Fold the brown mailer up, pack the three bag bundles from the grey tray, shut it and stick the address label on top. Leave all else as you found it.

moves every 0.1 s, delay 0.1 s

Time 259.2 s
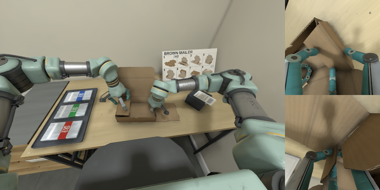C545 R519629348498595532400499496000t500492645i505504645m496505645e589562325 L470614342515599499402515511073t500544646i538472645m462479645e402541307

Li496514503m500500502
L497514499501500499500i496514502
L497511498501500495500i496515502
L496508497501500491500i496516501m500498501
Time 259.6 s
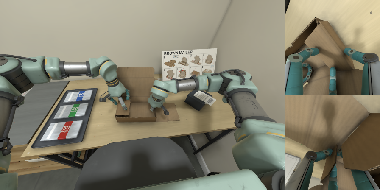C545 R519629348498595532400499496000t500492645i505504645m496505645e589562325 L470613342519598499402519510072t500544646i538474646m462479646e400542306

L497504497501500490500i496517501m500498501
L496502497502500487500m500499500
L496499497502500483500i498516500m500500499
L494498497502501480500i499514499
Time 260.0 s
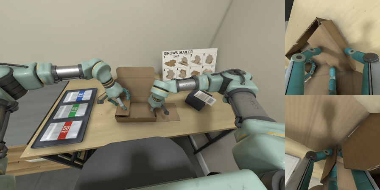C545 R519629347498595532400499496000t500492645i505504645m496505645e589562325 L470613341538593499408537510069t500545646i535483648m462478647e393548301

L495497498501501480500
L496498498501501486500t500498500i501507498
Li502502499
Li502498499
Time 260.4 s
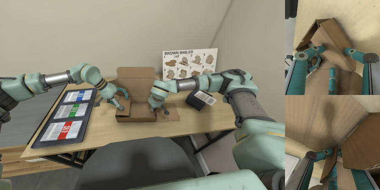C545 R520629347499595532400500497000t500492645i505504645m496505645e590562325 L469612340551586500415551511067t500544646i536490646m462478646e386555296

Lt500498500i503496499
Li502491500
Li501491500
Li500492500
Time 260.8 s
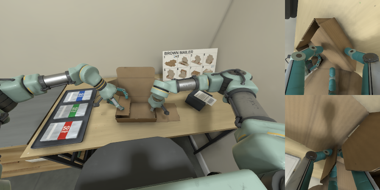C545 R520629347499595532400500497000t500492645i505504645m496505645e590562324 L469612340551586500415551511070t500544646i538481646m462478646e385555296

Li500496500
hold
L502500500500500502500t500498500
L504502500500500508500e514487511
L507504501500500514500
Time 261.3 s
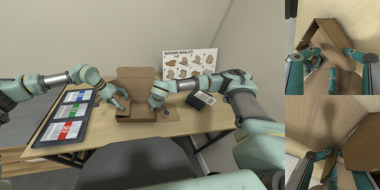C545 R520629347499595532400500497000t500492645i505504645m496505645e590562325 L469612340549587500413549511071t500543646i537479646m462478646e386554296

L508505501500500518500
L508505502500500519500
L506506502500500519500
L506507502500500518500
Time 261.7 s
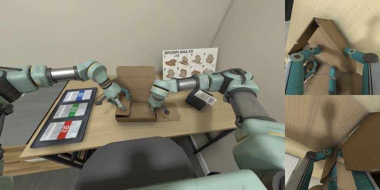C545 R520628347499595532400500497000t500492645i505504645m496505645e590561325 L471614341529596500405529511071t500544646i537479646m462478646e396544303

L505508502501500517500t500497500
L504508501501499515500
hold
L501503501500500504500
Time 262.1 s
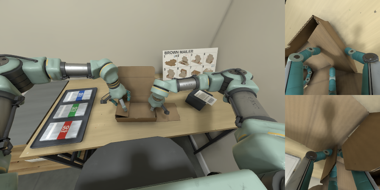C545 R520628347498595532400500497000t500492645i505504645m496505645e590561325 L471616341512599500401512511072t500544646i538478646m462478646e405539308

hold
Lt500496500i500501501
L501502500
hold
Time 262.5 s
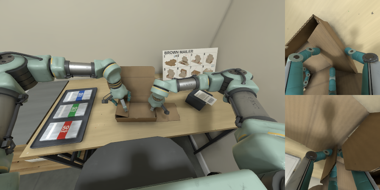C545 R520628347498595532400500496000t500492645i505504645m496505645e590561325 L471616341511599499401511511072t500544647i538477646m462478646e406539308

L501504500501500502500t500499500i495504494m504503494
L501508499501499504500
L500513499501498507500i495504494m504503494
L499515499501498508500t500499500i495505494m504502494
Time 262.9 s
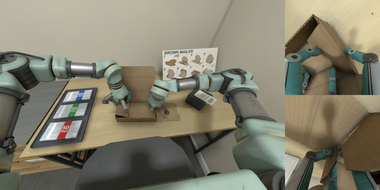C545 R519628347498595532400500496000t500492645i505504645m496505645e589561325 L471618341507600500401507510067t500545647i535478640m467481640e408539309

L497517500501499508500i494505494m504502494
L496517501i493506495m504502494
L494517501i492507497m504503496
L492517501500500501500t500499500i492508499m505503498
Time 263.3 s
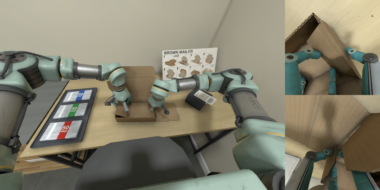C545 R519628348498595532400499496000t500492645i505504645m496505645e589561325 L471621341501600500400501509062t500545647i531478632m470483633e411540311

L491517501t500500499i492508501m506504500
L491516501t500501500i493508501m506504500
L491515500t500514500
Lt500516500
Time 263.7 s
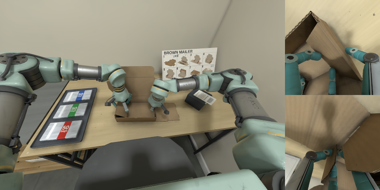C545 R519628348498595533400499496000t500492645i505504645m496505645e589561325 L471621341502600500400502509063t500549647i529478631m472483632e410541311

Lt500516500
Lt500511500
Lt500504501i497508501m502503501
Lt500490501i489513497m510508496
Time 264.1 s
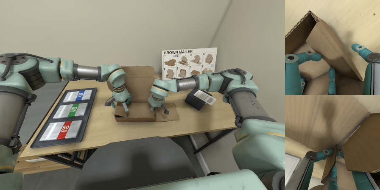C545 R519628348498595532400499496000t500492645i506504645m496505645e588561325 L470622341502600500400502509073t500566647i528478631m473482631e410541311

Lt500476500i482517491m517512491
Lt500473498i478519489m521514489
Lt500480497i484515492m516512492
Lt500483496i490511498m511510497
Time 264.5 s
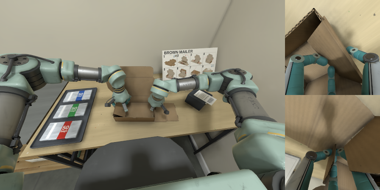C545 R519628348498595532400499496000t500492645i506504645m496506645e589561325 L470623341501600500400501509031t500547647i507491620m491490621e410541311

L495507499t500484496i495508502m506508501
L495506499t500487497i499505504m503506503
L494502500500500499500t500489498i500504505m502505504
L494499500500501498500t500490498
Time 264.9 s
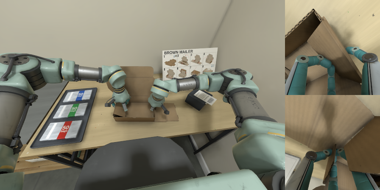C545 R519628348498595532400499496000t500492645i506504645m496506645e589561325 L470623341501600501400501510031t500547647i507492622m492491623e410541311

L495495501499501497500t500489498m502505502
L495493502499501496500i499505501m502506500
L496490502500501496500
L497488502500502496500t500483494i492509498m509509497
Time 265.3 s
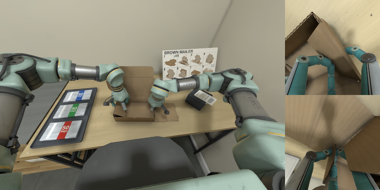C545 R519628347498595532400499496000t500492645i506504645m496506645e589561325 L469620341504600500401504511026t500544646i507493625m492493625e408540309

L500487502500502496500t500478485i482513498m518513497
L501487502500502497500t500483488i485509501m515510500
L503493502t500488491i488506500m513506499
L503499501500501501500t500490494i490504496m511504496
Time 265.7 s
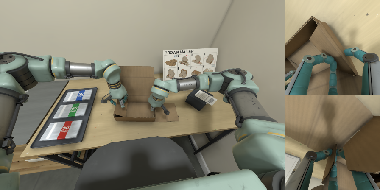C545 R520628347498595532400499496000t500492645i506504645m496505645e590561325 L469617342508600500401508513018t500541640i505499634m495499634e406539308

Lt500491496i492504496m509503496
L503501500t500492496i492503496
Lt500492497i493502497m508502497
Lt500492497m507501497
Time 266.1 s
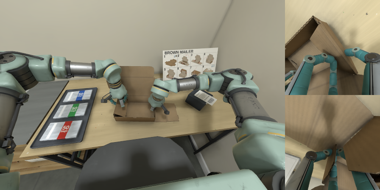C545 R520628347498595532400499496000t500492645i506504645m496505645e590561325 L469617342507600500401507513019t500543639i505500634m494500635e407539308

Lt500492497i494501497
Li494501498
Lt500493498
Lm506501497
hold
Lt500494499i495500499m506500498
L502499499500500498500t500494500i504495505m496495504
L502498499500499497500t500499505i522485511m479485510
L502496499500498495500t500500506i530480512m470480511
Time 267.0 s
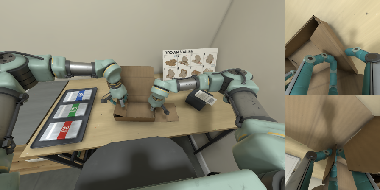C545 R519628347498595532400499496000t500492645i506504645m496505645e590561324 L469616342509600500401509512036t500544643i514492641m484492642e406539308

L502495499500498495500t500501505i534480508m472482507
L501495499500497495500t500502503i528484503m482489503
L501495499500498496500t500498500i512493500
L501497499499498497500t500494498i501500500
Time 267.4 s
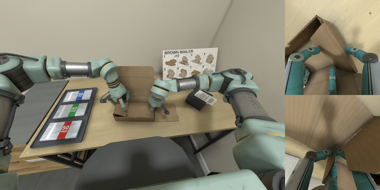C545 R519628347498595532400499496000t500492645i506504645m496505645e590561324 L470615342514599500401514509078t500547647i543475647m462478647e403540306

L501498499t500492497
Li496502500
Li498501500
Lt500494499
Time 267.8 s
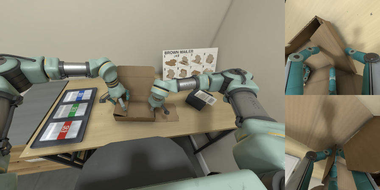C545 R520628347498595532400499496000t500492645i506504645m496505645e590561324 L469614342516599500402516508074t500544645i539477647m461477647e402540306

hold
Lt500495500
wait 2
Lt500495500
hold
Lt500495501
hold
Lt500495500
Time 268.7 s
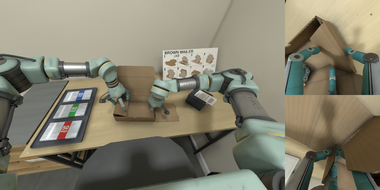C545 R520628347498595532400499496000t500492645i506504645m496505645e590561324 L469614342516599500402516508074t500545646i539477647m461477647e402540306

L503502499500500502500
L503504499501500505500
L504505499501500506500
L504505500500500507500t500495500
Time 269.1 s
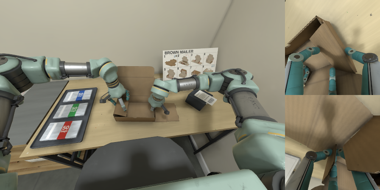C545 R520628347498595532400499496000t500492645i506504645m496505645e590561324 L470616342511599500401511508074t500545647i539477647m461477647e404540307

L504506500500500507500
L504506500500501506500t500496500
L503504500500501504500
Lt500495499
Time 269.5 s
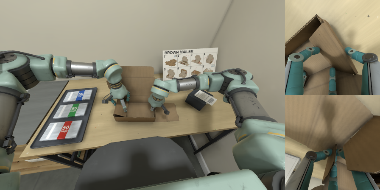C545 R519628347498595532400499496000t500492645i506504645m496505645e590561325 L470617342505600500400505508074t500545647i539477647m461477647e409539309

hold
Li499501500
hold
L501501500501500500500t500497500i496503496m504503495
L501504500501499501500t500499500
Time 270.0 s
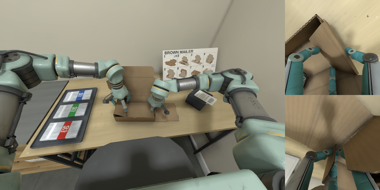C545 R519628347498595532400499496000t500492645i506504645m496505645e590561325 L470617342504600500400504508073t500545647i539477646m462478646e409538309

L500508500500498502500i495503495m505503494
L499511500500499503500i496503496
L497512500500499503500t500488498i488507498m511506498
L496512500t500478495i478513495m520511495
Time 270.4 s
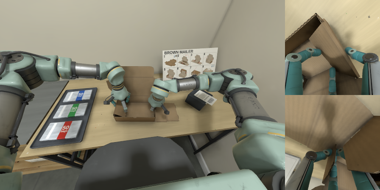C545 R519628347498595532400499496000t500492645i506504645m496505645e590561325 L469620342501600500400501507064t500544647i533479641m469482640e410540310

L495512500t500473492i473517491m525515491
L496511500
L498511500t500475489i485515485m513512486
Lt500480486i497509490m503507490
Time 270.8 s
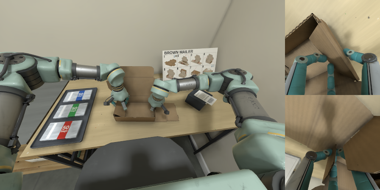C545 R519628348498595532400499496000t500492645i506504645m496505645e589561325 L468621342500600501400500506034t500539645i511485634m488486634e410540310

Lt500486489i506505496m496504495
Lt500490492i512501503m489500502
Lt500493496i514499507m487499506
Lt500494497i515498508m486498507
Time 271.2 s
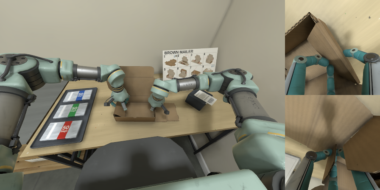C545 R519628347498595532400499496000t500492645i506504645m496505645e590561325 L468623342500600500400500506036t500539640i513486627m485486628e410541310

Lt500495498i515498507m488498506
L499503499t500496499i511497506m491498505
L499500499t500496500i511496509m491498508
L500497499t500502505i514495513m488496512
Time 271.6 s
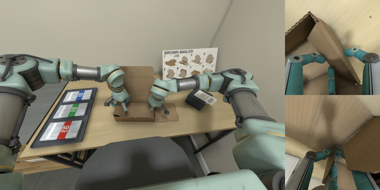C545 R519628347498595532400499496000t500492645i506504645m496505645e589561325 L468623342501600500400501507047t500540640i520482631m478483632e410541310

L501495498t500503506i514496513m487496512
L501494498500499501500t500504505i515495511m485495511
L501493498t500506503i514497508m487497507
L501492498t500502501i512499506m490498505
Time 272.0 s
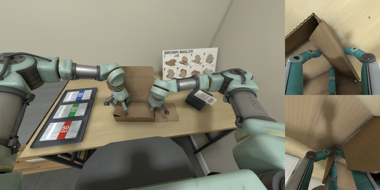C545 R519628347498595532400499496000t500492645i506504645m496505645e589561324 L469620341500600500400500506074t500545647i536474646m461477646e410540310

Li509502503m498500501
L500496499i506505501m503501499
Lt500499500i503505500
Li500505500
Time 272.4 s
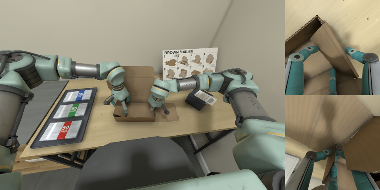C545 R519628347498595532400499496000t500492645i506504645m496505645e589561324 L469619341500600500400500506079t500545647i545476649m460477647e410539309

Li498504499
Li497504499
Lt500498500i501499499m503502500
L500500500500500500500t500493499i493502498m510506499
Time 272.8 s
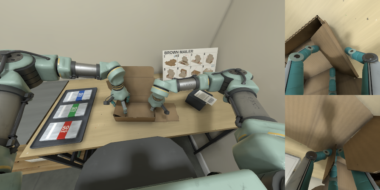C545 R519628347498595532400499496000t500492645i506504645m496505645e590561324 L469619341500600500400500506077t500545647i544477648m461477647e410539309

Lt500488498i487505497m515509497
Lt500489497i488505498m512507497
Lt500492495i495502499m505503496
L502499499500500500500t500495496i502499500m498500498
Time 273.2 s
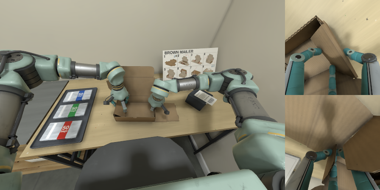C545 R519628347498595532400499496000t500492645i506504645m496505645e590561324 L469619341500600500400500505057t500540645i534480646m474484644e410539309

Lt500497498i505497501m495498500
Lt500498499i506497501m494497501
Lt500499499i506497501m495497501
Li505498500m496498500
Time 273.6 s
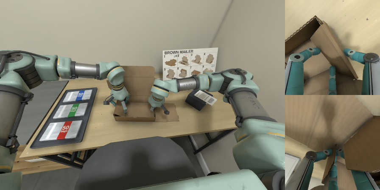C545 R519628347498595532400499496000t500492645i506504645m496505645e590561324 L469619341500600500400500505066t500541644i539477646m468481643e410539309

Lt500499500m497498501
Lt500491503
Lt500492504i502500500
hold
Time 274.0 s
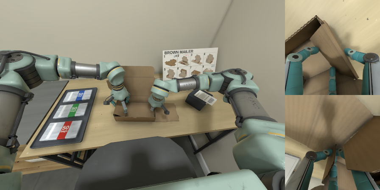C545 R519628347498595532400499496000t500492645i506504645m496505645e590561324 L469619341500600500400500505070t500541647i542475646m466480644e410539309

hold
hold
L502500500
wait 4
L501503500
L500505500
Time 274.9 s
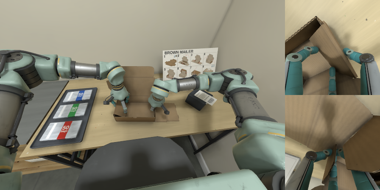C545 R520628347498595532400499496000t500492645i506504645m496505645e590561324 L469619341500600500400500505070t500540648i543475646m465479644e410539309

L498507500
L497507499
L497507499
L496507499t500497500m500501500
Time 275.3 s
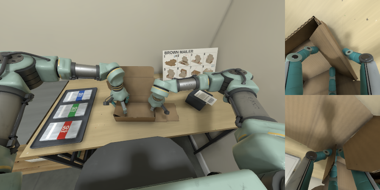C545 R519628347498595532400499496000t500492645i506504645m496505645e590561324 L468621341500600500400500505069t500537648i543475646m466479644e409540309

L496506499
L496505500
L496504500
L497504500
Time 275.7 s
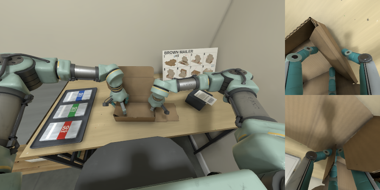C545 R519628347498595532400499496000t500492645i506504645m496505645e589561325 L467622341501600500400501506068t500536648i543474646m466478644e408541309

Lt500498500
hold
Lt500497501
Rt500516491i480488485m519486485 Lt500496501
Rt500506497i493495496m507495496 L498503499t500495501
Rt500499500i501500500m499500500 L499502499t500494501
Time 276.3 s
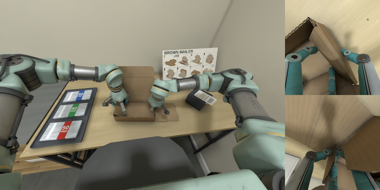C545 R519628347498595532400499496000t500492645i506504645m496506645e589561325 L467622342501600500400501506067t500534650i543473646m466478644e408541309

Rt500498500i501501500m498501500
Rt500497500i503501500m498501499 L500502499
R500503499t500495501i504502501m498501499
R500499499t500484502i515507502m488505500
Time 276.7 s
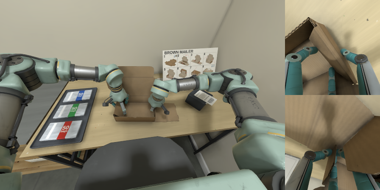C545 R520629347499595532400500497003t500491644i506505643m493508645e589561324 L467622341500600500400500505067t500533651i543473646m466477644e408541309

R499494499t500477502i526513502m480508501 L500502499
R499487498t500461501i537519502m474512502
R498475497t500462499i545524499m473513501
R498465496t500471500i548526494m474514500
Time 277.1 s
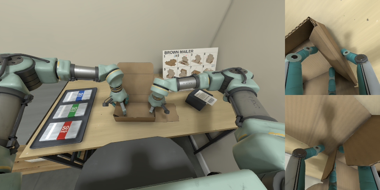C545 R519625346499595531400500497069t500453646i538521646m468519647e589559324 L467622341500600500400500505067t500533651i543473646m466478644e408541309

R499455496t500479501i534519495m474514500
R500453495t500480501i516510500m475514499e501468499
R503455494499497501500t500479500i508506504m475514499
R506462492498494503500t500477495i510507499m469517490
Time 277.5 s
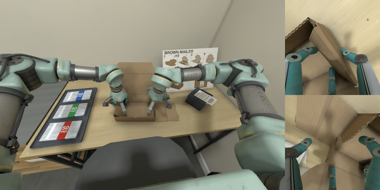C545 R519611345498595531400500496136t500425647i571541643m439536647e590549324 L467623341500600500400500505067t500533651i543472646m465478644e408541309

R510475491497491505500t500478490i516509492m464520480
R513485490496488506500t500473482i521512485m461522468
R515491489495486507500i517510487m469517468
R516494489494484508500m485508483
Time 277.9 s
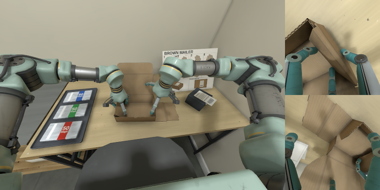C545 R524604341486596525402491481142t500393629i593554631m399558622e599548319 L467623341500600500400500505067t500533651i543473646m465478644e408541309

R517495488494484508500t500497496m501500500
R517495488494484508500i502501498m506497506
R517495488495484508500m508496508
R516496489495484508500
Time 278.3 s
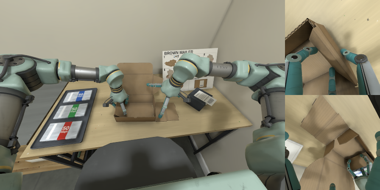C545 R528602337475596516408481465142t500392627i594554630m405555629e611551311 L467623341500600500400500505067t500533651i543473646m465478644e408541309

R515497490497484509500m500500499
R514497492498484510500
R512498494500484510500
R510499496502486510500
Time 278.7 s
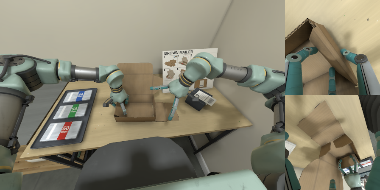C545 R533602334462592507420470449142t500392627i594554630m408553633e620554302 L467623341500600500400500505067t500533651i543473646m465478644e408541309

R508500497503487510500
R507500499504488511500
R506501500505488511500
R505502501507488511500
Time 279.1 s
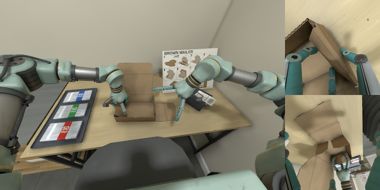C545 R536602334450586504433463435142t500392627i594554630m408553633e625558296 L467623341500600500400500505067t500533651i543473646m465478644e408541309

R504502502508489511500
R504503502508489512500
R502503502507490512500
R501504502506491511500
